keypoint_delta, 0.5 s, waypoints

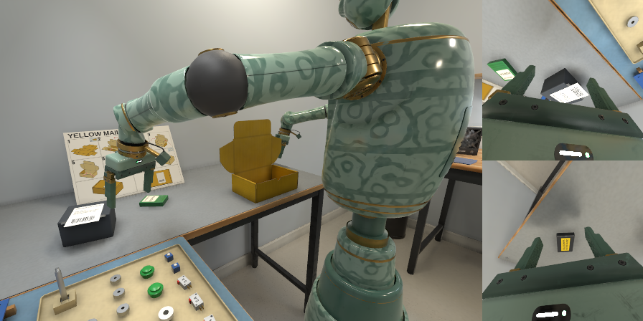R 213 297 1274, -26 97 -1, 6 0 -100, 80. L -296 234 552, -23 97 12, -44 0 -90, 98. Base. Camera 374, 0 25 97, 100 1 0

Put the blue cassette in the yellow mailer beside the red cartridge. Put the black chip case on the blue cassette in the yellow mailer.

R500500500500500500500500500 L500500500500500500500500500 B522529480
